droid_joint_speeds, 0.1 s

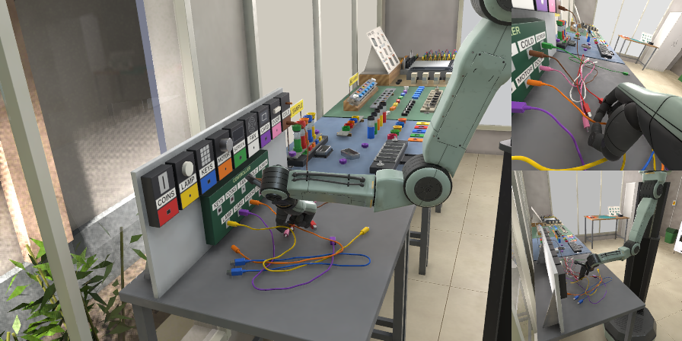R joints 31 13 82 -41 -101 127, 409 -378 887, 14 -32 -94, -92 -39 0, 0, tips 23 46 129, 26 63 131, 8 54 76, -14 52 67. Torso joints 781. Base. Camera 825 768 1550, -26 -89 -36, -95 31 -8

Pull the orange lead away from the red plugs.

[-0.15, 0.25, -0.38, 0.01, -0.04, 0.32, 1.00, 0.000, 0.000, 0.000, 0.000, 0.000, 0.000, 0.000, 0.000, 0.000, 0.000, 0.000, 0.000, 0.000, 0.000, 0.000, 0.00]
